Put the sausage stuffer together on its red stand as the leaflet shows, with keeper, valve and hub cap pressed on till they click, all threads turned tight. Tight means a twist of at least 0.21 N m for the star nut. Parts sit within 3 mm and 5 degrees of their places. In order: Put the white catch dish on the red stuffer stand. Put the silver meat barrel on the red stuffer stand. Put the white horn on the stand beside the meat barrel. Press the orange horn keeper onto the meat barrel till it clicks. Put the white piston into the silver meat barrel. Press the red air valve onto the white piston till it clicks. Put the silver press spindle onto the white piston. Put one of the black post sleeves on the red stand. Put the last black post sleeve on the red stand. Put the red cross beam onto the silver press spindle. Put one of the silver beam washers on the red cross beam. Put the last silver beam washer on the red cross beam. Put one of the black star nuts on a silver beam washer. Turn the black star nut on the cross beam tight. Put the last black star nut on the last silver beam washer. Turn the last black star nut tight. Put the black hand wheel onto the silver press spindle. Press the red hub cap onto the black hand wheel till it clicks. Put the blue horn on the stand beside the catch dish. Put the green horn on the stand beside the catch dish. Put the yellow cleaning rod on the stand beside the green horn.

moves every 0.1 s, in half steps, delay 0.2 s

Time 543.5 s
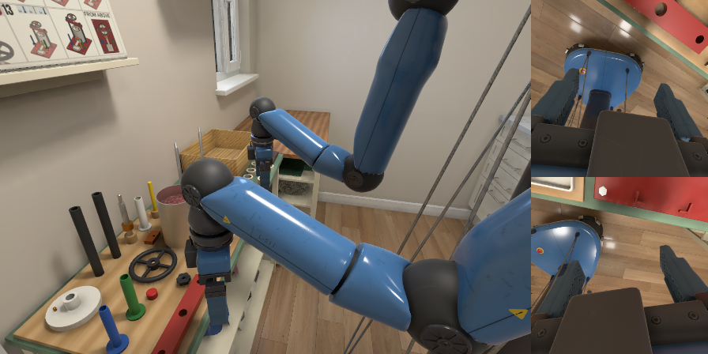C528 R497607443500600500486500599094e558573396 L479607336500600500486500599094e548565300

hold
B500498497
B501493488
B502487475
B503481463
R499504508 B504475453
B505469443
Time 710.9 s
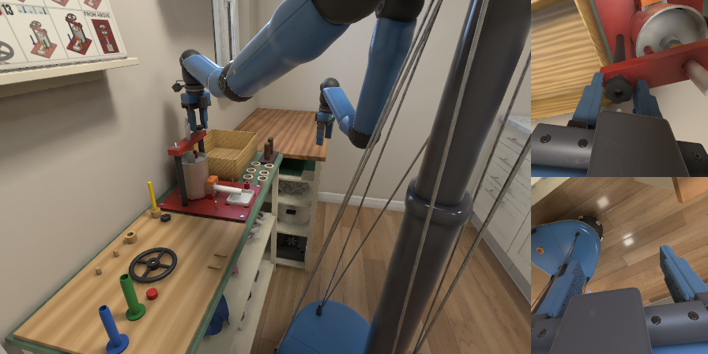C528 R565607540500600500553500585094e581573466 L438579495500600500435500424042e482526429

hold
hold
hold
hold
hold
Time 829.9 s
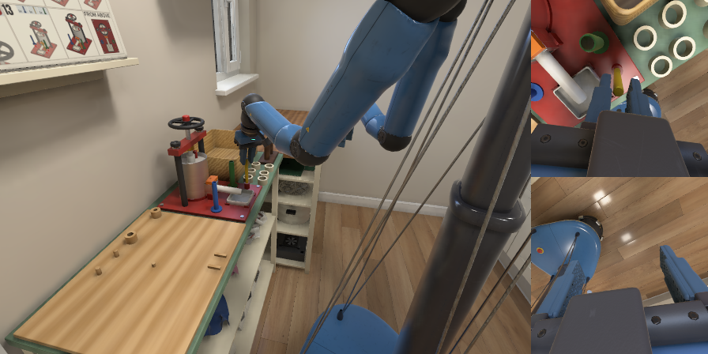C528 R588607535500600500553500585094e604573460 L482607485486596522585500553022e527559402

L531444489
L541446490
L543450493
L539458492
L529468493
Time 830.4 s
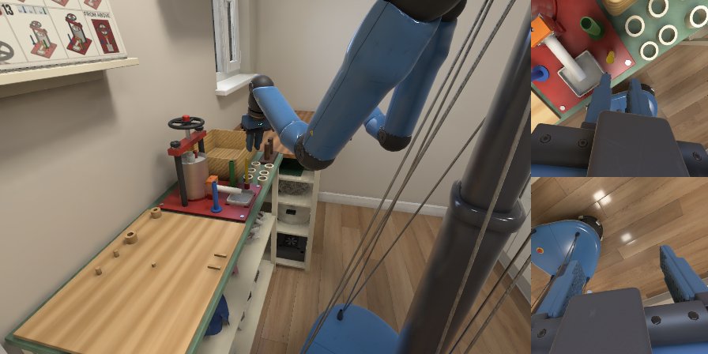C528 R588607535500600500553500585094e604573460 L489592482486596523585500553027e530560400

L517478496
L506490499
hold
hold
hold
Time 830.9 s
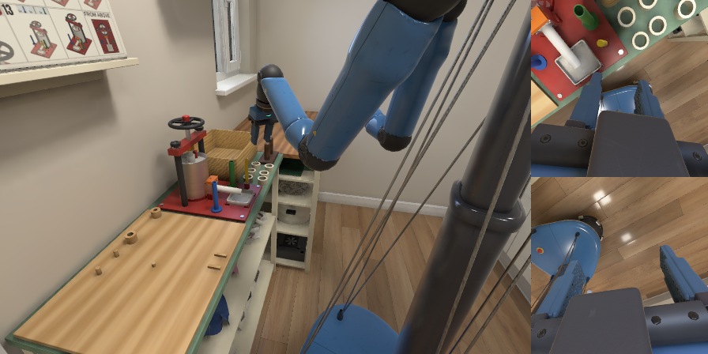C528 R588607535500600500553500585094e604573460 L495586481486596522585500553042e532561400

hold
hold
hold
hold
hold
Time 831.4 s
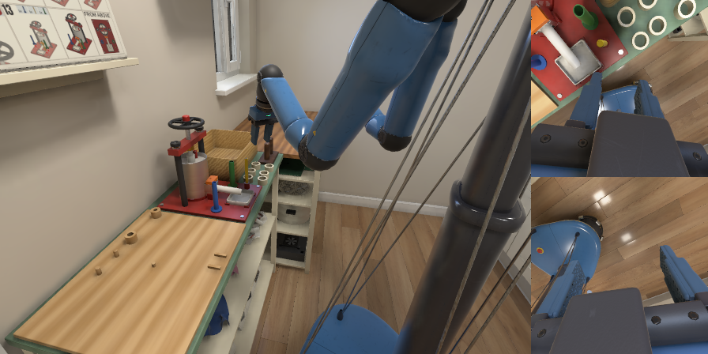C528 R588607535500600500553500585094e604573460 L495586481486596522585500553042e532561400

hold
hold
hold
hold
hold
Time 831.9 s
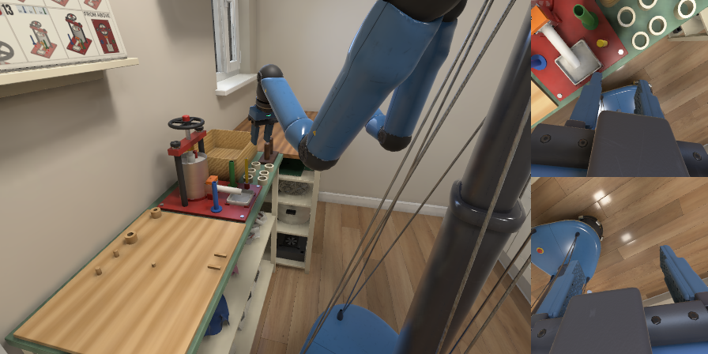C528 R588607535500600500553500585094e604573460 L495586481486596522585500553042e532561400

done
